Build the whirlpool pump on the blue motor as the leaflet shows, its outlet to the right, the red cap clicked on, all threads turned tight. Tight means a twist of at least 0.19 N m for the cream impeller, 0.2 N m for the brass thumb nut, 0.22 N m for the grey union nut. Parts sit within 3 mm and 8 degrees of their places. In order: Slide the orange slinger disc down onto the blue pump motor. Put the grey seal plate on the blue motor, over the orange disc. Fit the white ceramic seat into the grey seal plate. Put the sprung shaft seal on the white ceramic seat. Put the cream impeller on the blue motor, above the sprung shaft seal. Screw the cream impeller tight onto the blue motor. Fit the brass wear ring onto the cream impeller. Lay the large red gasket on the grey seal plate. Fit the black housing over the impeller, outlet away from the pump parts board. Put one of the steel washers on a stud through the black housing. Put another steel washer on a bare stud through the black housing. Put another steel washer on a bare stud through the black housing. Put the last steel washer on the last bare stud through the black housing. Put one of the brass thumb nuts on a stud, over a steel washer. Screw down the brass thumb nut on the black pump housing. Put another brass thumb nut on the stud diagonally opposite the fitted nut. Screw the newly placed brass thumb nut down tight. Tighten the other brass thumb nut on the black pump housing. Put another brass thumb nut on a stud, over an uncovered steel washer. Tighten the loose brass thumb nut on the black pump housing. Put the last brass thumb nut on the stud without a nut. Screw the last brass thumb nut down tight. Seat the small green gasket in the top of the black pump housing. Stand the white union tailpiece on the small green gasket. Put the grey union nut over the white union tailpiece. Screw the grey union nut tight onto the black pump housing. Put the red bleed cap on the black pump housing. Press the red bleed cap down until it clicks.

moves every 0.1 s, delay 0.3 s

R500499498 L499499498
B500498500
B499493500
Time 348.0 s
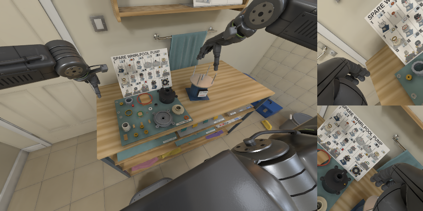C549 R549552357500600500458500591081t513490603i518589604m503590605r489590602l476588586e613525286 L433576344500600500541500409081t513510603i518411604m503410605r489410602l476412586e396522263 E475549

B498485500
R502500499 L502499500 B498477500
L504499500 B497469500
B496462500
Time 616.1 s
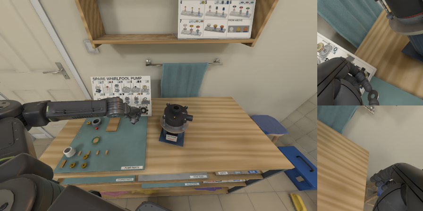C542 R619557290500600500531500595081t513490603i518589604m503590605r489590602l476588586e620530195 L472614351500600500455500411007t515475591i515449592m506463554r492465548l482466544e392555302 E518542

L556457487500513500500
L550462486500512500500
L540476487500509499500
L529490489500507499500
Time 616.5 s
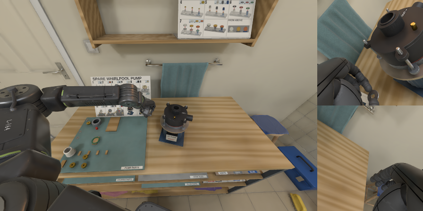C542 R619557290500600500531500595081t513490603i518589604m503590605r489590602l476588586e619530195 L491599349500600500442500419007t515475591i515449592m506463554r492465548l482466544e403550313 E518542

L517499493
hold
hold
L500500499
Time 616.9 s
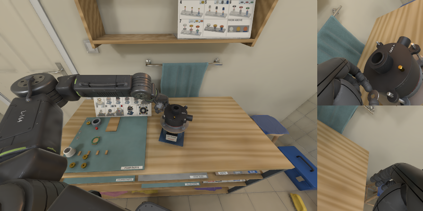C542 R619557290500600500531500595081t513490603i518589604m503590605r489590602l476588586e619530194 L505590345500600500433500425007t515475591i515449592m506463554r492465548l482466544e413546320 E518542

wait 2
L499501499
L499503499
L499505498e500498500
L499506498e500498500
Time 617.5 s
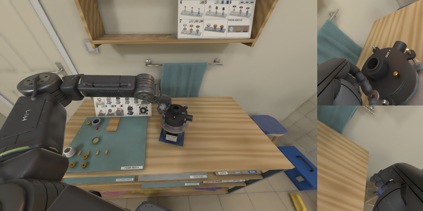C542 R619557290500600500531500595081t513490603i518589604m503590605r489590602l476588586e619530194 L507591345500600500432500427007t515475591i515449592m506463554r492465548l482466544e415546321 E518542

L499506498e500499500
L499506499500501500500e502504501
L499506499e502505501
L499507499e502505501
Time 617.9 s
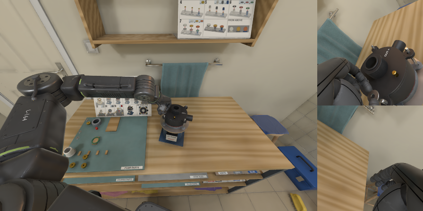C542 R619557290500600500531500595081t513490603i518589604m503590605r489590602l476588586e619530194 L507592344500600500432500427007t515475591i515449592m506463554r492465548l482466544e415546321 E518542

L499507499e502504501
L499506498e500502500
L499505499
L499505499
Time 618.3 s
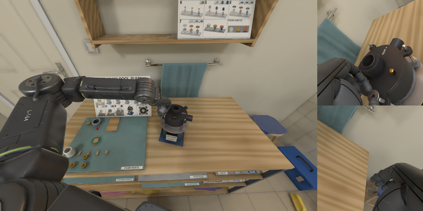C542 R619557290500600500531500595081t513490603i518589604m503590605r489590602l476588586e619530194 L507594344500600500431500427007t515475591i515449592m506463554r492465548l482466544e415547321 E518542

hold
L499502499
L499502499
L499502499
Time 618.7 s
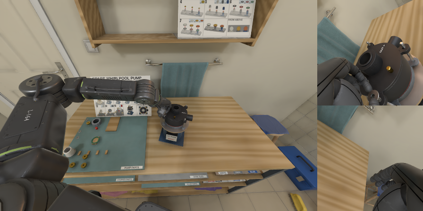C542 R619556290500600500531500595081t513490603i518589604m503590605r489590602l476588586e619530195 L507596344500600500431500427007t515475591i515449592m506463554r492465548l482466544e415547321 E518542

L499502499
L499502499
L499503499
L499503499
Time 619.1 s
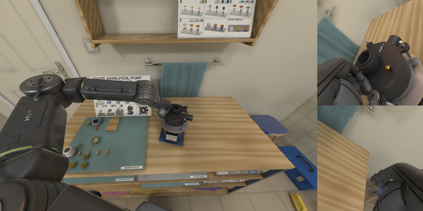C542 R619556290500600500531500595081t513490603i518589604m503590605r489590602l476588586e619530195 L507596344500600500431500427007t515475591i515449592m506463554r492465548l482466544e415547321 E518542

L499504499
L499504499
L499504499
L499503499
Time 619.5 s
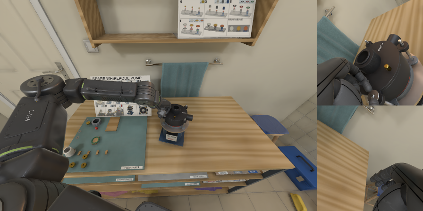C542 R619556290500600500531500595081t513490603i518589604m503590605r489590602l476588586e619530195 L507597344500600500431500427007t515475591i515449592m506463554r492465548l482466544e415548321 E518542

L499503500
hold
L499502500
L499501499
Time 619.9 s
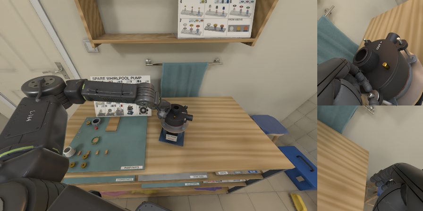C542 R619556290500600500531500595081t513490603i518589604m503590605r489590602l476588586e619530195 L507599344500600500431500427007t515475591i515449592m506463554r492465548l482466544e415548321 E518542

hold
hold
hold
hold
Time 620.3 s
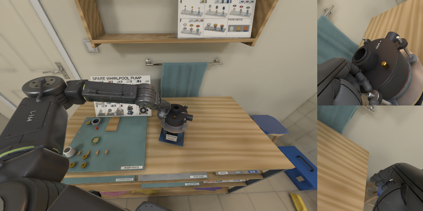C542 R619556290500600500531500595081t513490603i518589604m503590605r489590602l476588586e619530195 L507599344500600500431500427007t515475591i515449592m506463554r492465548l482466544e415549321 E518542

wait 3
Lt500498500i501503499
Lt499500500i500501500
Lt500501500i500499500
Lt500502500i499497500
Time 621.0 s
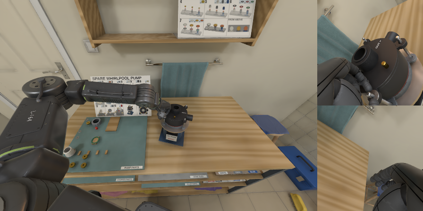C542 R619556290500600500531500595081t513490603i518589604m503590605r489590602l476588586e619530195 L507599344500600500431500427007t515475591i515449592m506463554r492465548l482466544e415549321 E518542

Lt500503500
Lt500505500i499493500m500500503r500501502l500500501
Lt499502500m500500505r500502503
Lt500501500r500501505l500501504
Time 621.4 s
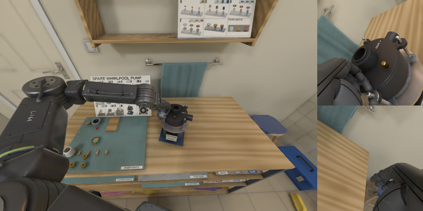C542 R619556290500600500531500595081t513490603i518589604m503590605r489590602l476588586e619530195 L507599344500600500431500427008t515476591i515449592m506463554r492465548l482466544e415549321 E518542

Lm499500505
Ll500500503
Lm500500503r500500502l500500501
Ll500500501
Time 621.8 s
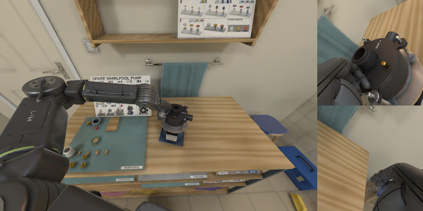C542 R619556290500600500531500595081t513490603i518589604m503590605r489590602l476588586e619530195 L507599344500600500431500427015t514480591i514442592m506463558r492467551l482467546e415549321 E518542

Lm500500501l500500501
Lr500500501l500500502
L498495499
L498487499
L499478499
L499471499
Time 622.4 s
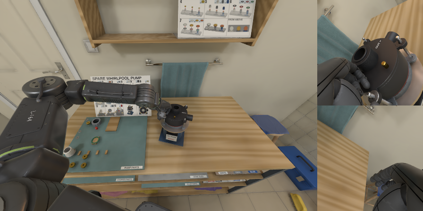C542 R619556290500600500531500595081t513490603i518589604m503590605r489590602l476588586e619530195 L507599344500600500431500427015t514480591i514442592m505463562r492467555l482467550e415549321 E518542

L499473499
L499481499
hold
hold
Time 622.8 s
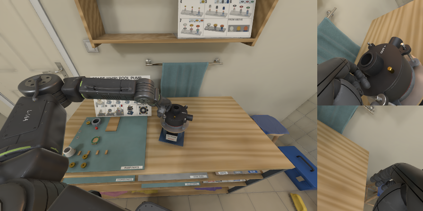C542 R619556290500600500531500595081t513490603i518589604m503590605r489590602l476588586e619530195 L507593344500600500431500427015t514480591i514442592m505463562r492467555l482467550e415547321 E518542

hold
hold
L488499507500496500500
L475498515500491500500
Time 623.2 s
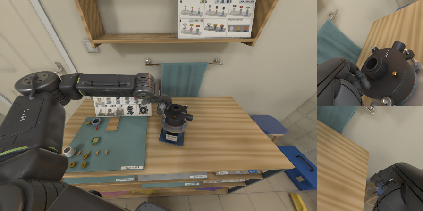C542 R619556290500600500531500595081t513490603i518589604m503590605r489590602l476588586e619530195 L507590344500600500431500427015t514480591i514442592m505463562r492467555l482467550e415545321 E518542

L459499525500486500500e475500485
L447501531500483500500
L439503533500480500500
L434506532500479500500
L432508529500479500500
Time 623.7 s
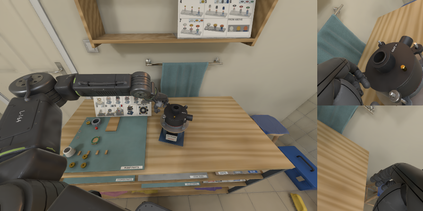C542 R619556290500600500531500595081t513490603i518589604m503590605r489590602l476588586e619530195 L501590348500600500436500423015t514480591i514442592m505463562r492467555l482467550e411545318 E518542

L431510526500479501500
L429512522500479501500
L428514518500479501500
L428515514500479501500
